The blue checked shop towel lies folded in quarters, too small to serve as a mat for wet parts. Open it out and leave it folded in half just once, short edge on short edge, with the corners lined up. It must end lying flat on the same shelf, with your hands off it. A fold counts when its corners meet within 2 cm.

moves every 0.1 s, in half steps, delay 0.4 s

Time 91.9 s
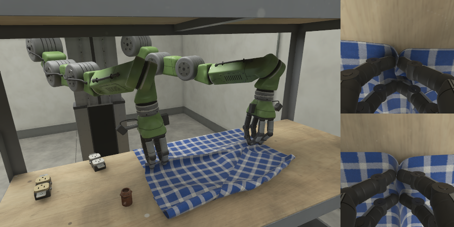C518 R487580390510599504462500593000t519492646i518506647m482510648r482494649e423523439 L572584427488599495538500408000t518506645i518491646m482495647r482504647e518523479

hold
R495498503 L494498505500498500500
R494498505 L494492505499496498500
R493494508497498499500 L492486506497494495500
R492488511496498497500 L491480509497492493500
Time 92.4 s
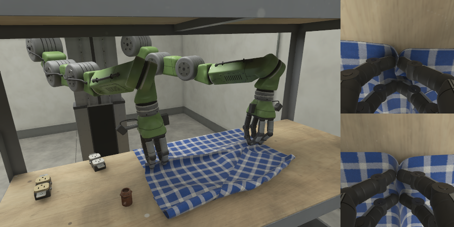C518 R487580390510599504462500593000t519492646i518506647m482510648r482494649e423523439 L572584427488599495538500408000t518506645i518491646m482495647r482504647e518523479

R487484519496500495500 L486476513495490489500
R485482525492500493500 L484470519492488484500
R483480530491500491500t500517491i500475485m500469482r500531481 L481470525492490479500
R483478535490500489500t500520489i500470481m500465478r500536477 L482472527492494479500
R486480531490500489500t500517491i500475485m500469482r500531481 L483478524491498482500t500469479
